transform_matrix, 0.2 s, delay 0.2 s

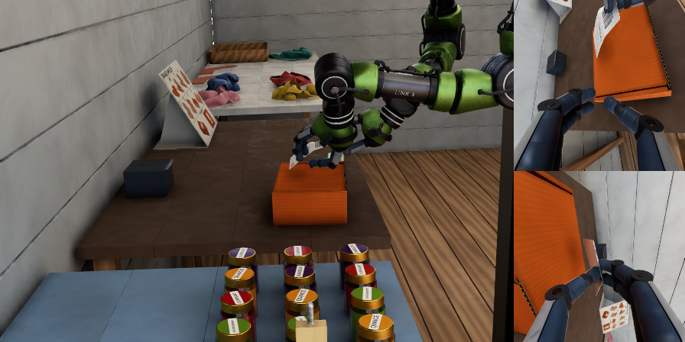R 392 -158 942, 90 -36 -24, 23 -9 97, 0, tips 0 -5 145, 12 7 147, -12 8 146. L 488 -22 943, 23 -73 -64, -64 38 -66, 12, tips 0 15 145, 12 -14 147, -12 -14 147. Base. Camera 975 1344 1326, -25 -93 -27, -96 27 -5
right matrix: 0.371 0.227 0.900 0.392 0.929 -0.087 -0.361 -0.158 -0.004 0.970 -0.243 0.942; gripper: 0.000; thumb: 0.000 -0.005 0.145; index: 0.012 0.007 0.147; middle: -0.012 0.008 0.146
left matrix: -0.731 -0.643 0.229 0.488 -0.564 0.381 -0.732 -0.022 0.383 -0.665 -0.642 0.943; gripper: 0.012; thumb: 0.000 0.015 0.145; index: 0.012 -0.014 0.147; middle: -0.012 -0.014 0.147
base: 0.000 0.000 0.000

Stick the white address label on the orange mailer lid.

right matrix: 0.370 0.228 0.901 0.391 0.929 -0.089 -0.359 -0.156 -0.002 0.969 -0.245 0.942; thumb: 0.000 0.002 0.142; index: 0.012 0.001 0.144; middle: -0.012 0.001 0.143
left matrix: -0.993 0.027 -0.119 0.474 0.094 0.791 -0.604 -0.084 0.078 -0.611 -0.788 0.936; gripper: 0.013; index: 0.012 -0.014 0.146; middle: -0.012 -0.014 0.146
